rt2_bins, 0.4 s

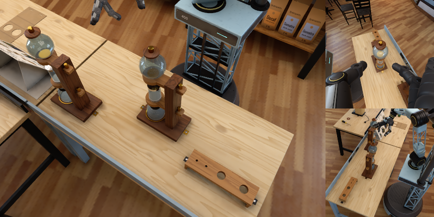R 513 -74 534, 21 67 -72, 94 -34 -4, 70, tips 0 -48 176, 30 124 157, 0 45 178, -30 124 157. Camera 1036 487 1116, -40 -33 -86, -61 80 -2

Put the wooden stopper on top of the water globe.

1 128 128 128 128 128 128 137 128 128 128 128 128 128 128 128 128 128 128 128
